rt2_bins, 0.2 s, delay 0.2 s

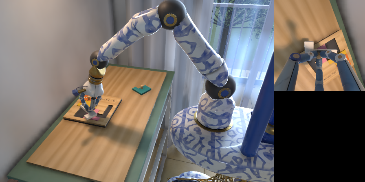R 597 68 99, 28 6 -96, 50 -86 9, 9, tips 0 -14 145, 10 5 144, -10 6 144. Base. Camera 162 789 729, 23 -80 -56, -96 -27 -2

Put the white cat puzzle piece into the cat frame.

0 118 117 128 130 129 81 255 128 128 128 128 128 128 128 128 128 128 128 128
